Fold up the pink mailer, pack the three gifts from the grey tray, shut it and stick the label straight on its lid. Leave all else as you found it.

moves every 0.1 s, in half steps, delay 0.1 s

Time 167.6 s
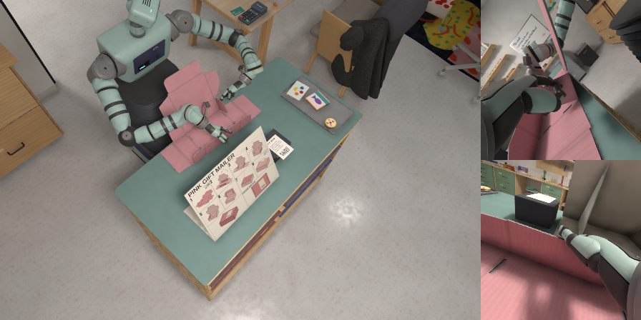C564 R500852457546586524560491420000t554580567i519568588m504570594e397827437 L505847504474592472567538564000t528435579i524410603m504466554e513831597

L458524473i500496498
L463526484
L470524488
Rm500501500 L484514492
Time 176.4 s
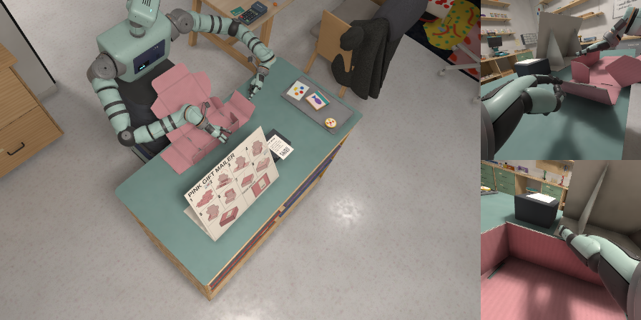C564 R500851457546585525560491420000t554580567i519568588m504571593e397827437 L531848517443575468479525595000t528435579i532404600m504466554e510828611

L493480477484528478500i500501500
Rm501500500 L495480477484526478500i496503502
L497480478485528480500i494503502
L499482478483528482500i494503502
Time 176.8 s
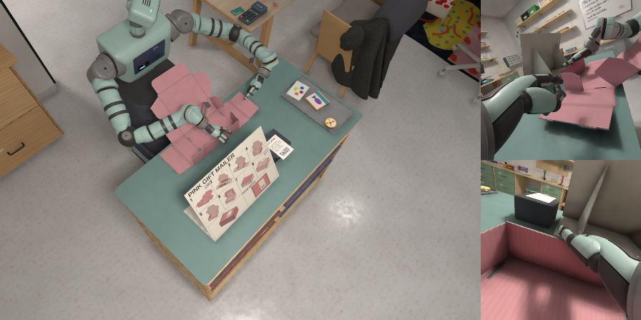C564 R500852457545586524560491420000t554580567i519568588m504571593e397827437 L530844512448580470503537593000t528435579i532405600m504466554e512829603

L499484477484526480500i495501501
L499482477484526480500
Rm499500501 L501482479484526480500i498500500
L500486481485526482500
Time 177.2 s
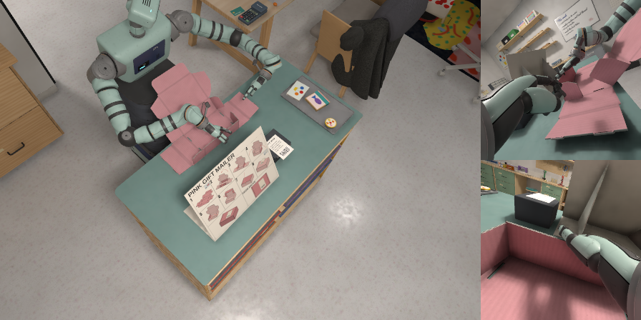C564 R500852457546586524560491420000t554580567i519568588m505571593e397827437 L530841508455584469528546584000t528435579i525407602m504466554e514829594

L502488482485526482500
Rm500499500 L504488482484524480500
L504488482484524480500
L503490484487522483500
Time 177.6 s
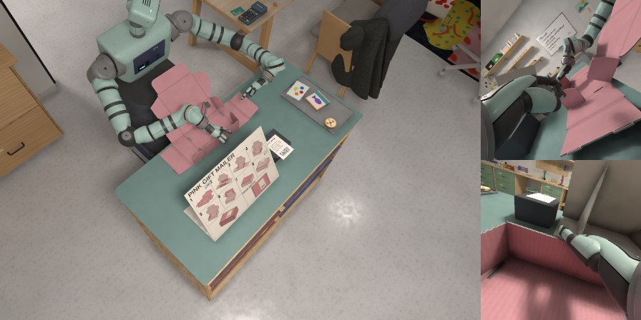C564 R500852457546586525560491420000t554580567i519568588m504571594e397827437 L531838504461586467551550570000t528435579i524407602m504466554e516827586

L501494492492514491500
L501496498
Rm500500499
hold
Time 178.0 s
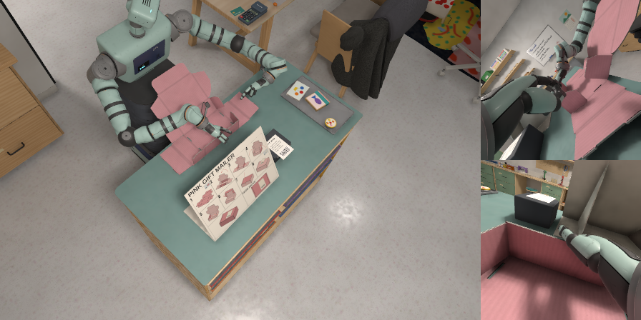C564 R500852457546586524560491420000t554580567i519568588m504570594e397827437 L531837502464586465562550560000t528435579i524407602m504466554e516825581

L500500500502498501500
L505502510506488502500
L509504524511476506500
L516506539519464513500
